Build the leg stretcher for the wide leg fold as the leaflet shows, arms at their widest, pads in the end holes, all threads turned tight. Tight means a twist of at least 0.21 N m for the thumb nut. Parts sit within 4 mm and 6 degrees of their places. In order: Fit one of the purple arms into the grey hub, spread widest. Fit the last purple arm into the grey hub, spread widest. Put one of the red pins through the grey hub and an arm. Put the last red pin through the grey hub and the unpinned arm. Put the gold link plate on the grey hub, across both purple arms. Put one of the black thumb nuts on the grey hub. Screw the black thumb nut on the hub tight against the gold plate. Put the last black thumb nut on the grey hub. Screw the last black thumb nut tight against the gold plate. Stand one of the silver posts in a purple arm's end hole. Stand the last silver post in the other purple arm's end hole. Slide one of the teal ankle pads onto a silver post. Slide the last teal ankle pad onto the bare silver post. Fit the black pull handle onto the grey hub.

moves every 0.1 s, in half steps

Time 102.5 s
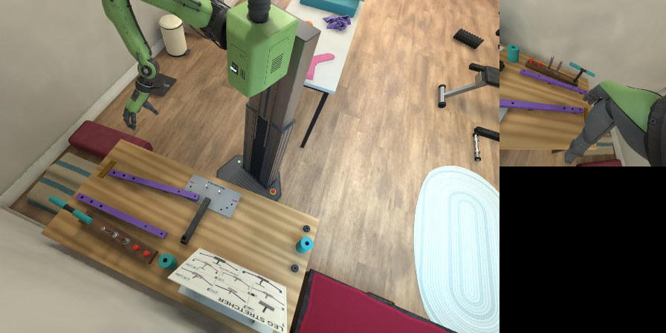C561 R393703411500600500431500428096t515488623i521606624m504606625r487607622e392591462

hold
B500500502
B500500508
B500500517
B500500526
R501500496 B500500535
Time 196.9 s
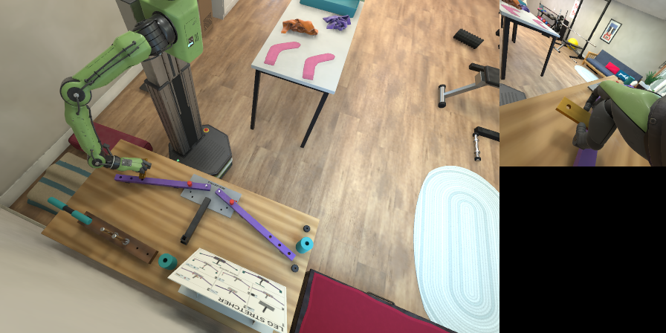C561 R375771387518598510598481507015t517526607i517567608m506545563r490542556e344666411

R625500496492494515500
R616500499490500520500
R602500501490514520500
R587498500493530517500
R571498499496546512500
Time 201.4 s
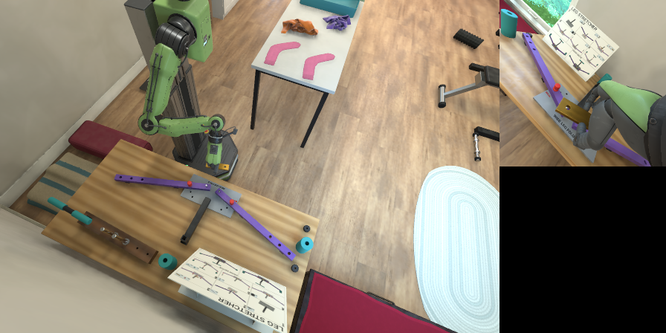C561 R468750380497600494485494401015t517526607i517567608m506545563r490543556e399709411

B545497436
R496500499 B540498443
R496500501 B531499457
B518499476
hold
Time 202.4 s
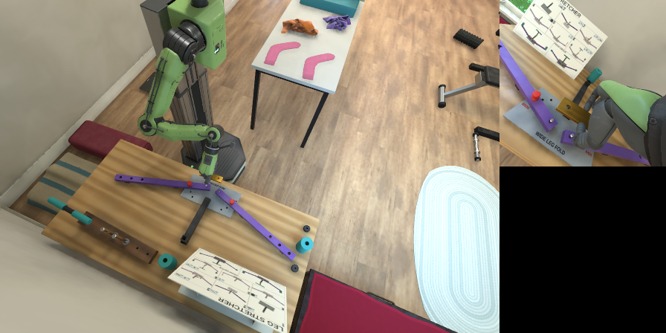C561 R463750369496600495470494405015t517526607i517567608m506545563r490543556e399709410

R500508500e500508500
R499524503e500524500
R501540502e500540500
R502550499e501548502
R502550499e501548502
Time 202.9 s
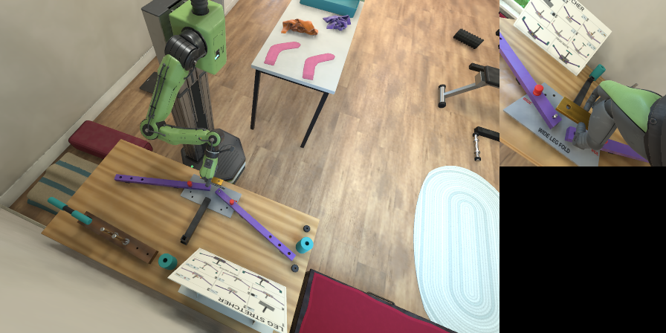C561 R463759368496600495470495405015t517526607i517567608m506545563r490543556e399716410

R501544502e500546500
R501530502e501536497
hold
hold
hold
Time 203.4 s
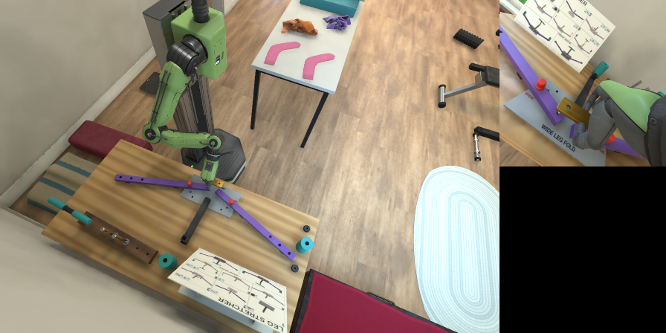C561 R463764369496600495470494405015t517526607i517567608m506545563r490543556e399723410

hold
hold
R503506501501510496500
R504514501502518493500
R501520491501514496500
R496524482499504498500
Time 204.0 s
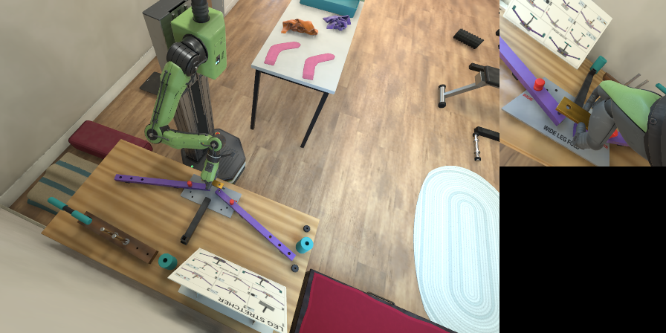C561 R463767368499600496462496408015t517526607i517567608m506545563r490543556e401725411

R492526484
R495526491502498499500
R499516498
hold
R501500502
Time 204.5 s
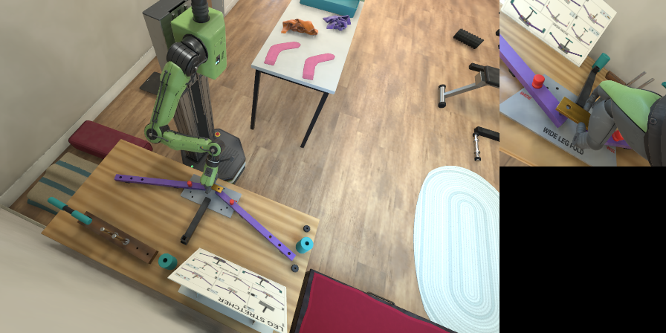C561 R462772366500600497462497407015t517526607i517567608m506545563r490543556e400725412

hold
Rt499505498
R500500500
hold
hold
R502504499499500498500
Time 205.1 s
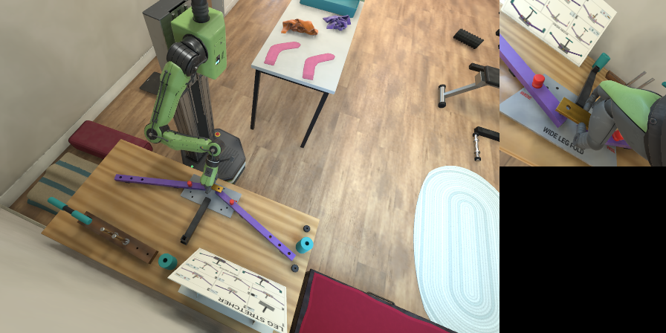C561 R462772366500600497462497407015t517526607i517567608m506545563r490543556e400725412

R503508497499498496500
R501510497
R500512500502498499500
R500514500502500499500
R502516499
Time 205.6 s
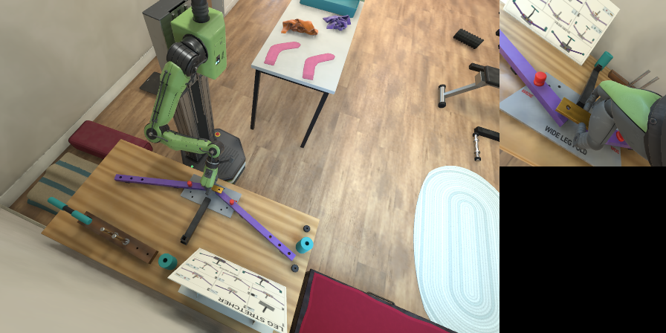C561 R463775365501600497463498407015t517526607i517567608m506545563r490543556e400725413

R500520500501500497500
R501522502504500499500
R501516502
hold
R500500500
